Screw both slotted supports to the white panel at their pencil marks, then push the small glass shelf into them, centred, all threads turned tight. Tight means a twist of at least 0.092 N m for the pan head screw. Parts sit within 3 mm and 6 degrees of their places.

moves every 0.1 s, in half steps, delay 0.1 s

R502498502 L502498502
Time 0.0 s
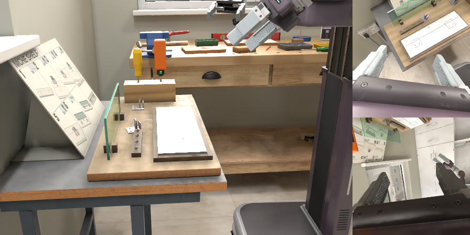C520 R543521575464535413593504463094e557433630 L536527444432569522552525582094e587424459

B501503500
B505510501
R500500498 B510520503
B514531504
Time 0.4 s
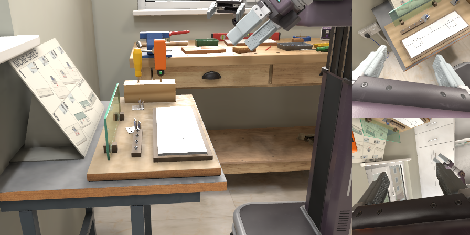C520 R542521574464534413593504463094e556432628 L535526442431569522552525582094e586424457

B518539505
B522547505
B525552506
B527557507
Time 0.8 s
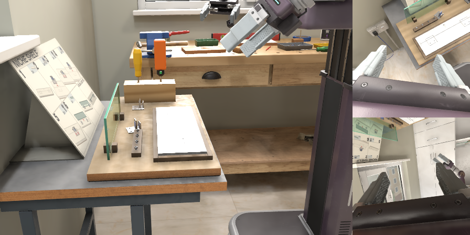C520 R534521553466535413594504465094e548433611 L529527422431569521551525583094e580425440

B528559507
B528559507
B527559507
B526556507
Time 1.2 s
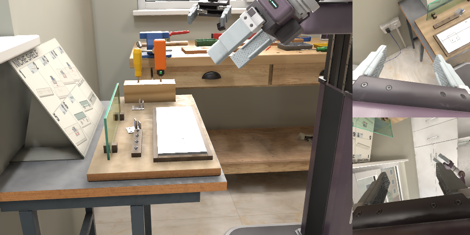C520 R522521525468535412594504467094e536433584 L520527394431569520549525584094e571424414

B523549506
B520543505
B517536504
B512526503
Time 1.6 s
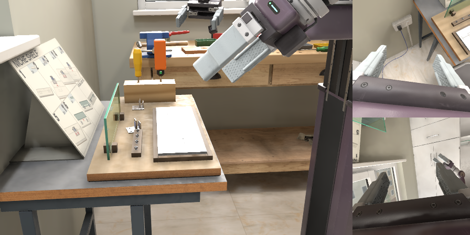C520 R514521502469535412595504468094e526433560 L514527370431569519547525585094e565424391

B508516502
hold
hold
B500500500
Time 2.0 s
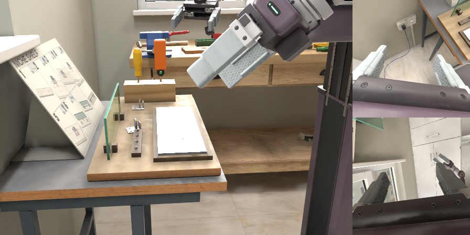C520 R511521495470535411595504469094e522433552 L512527364430569518547525585094e562424383

R502504501 L502504501
R499518496e499518496 L499520496e499520498
R501534496e500534500 L499536496e500536500
R502546501e498546501 L502546501e501546498
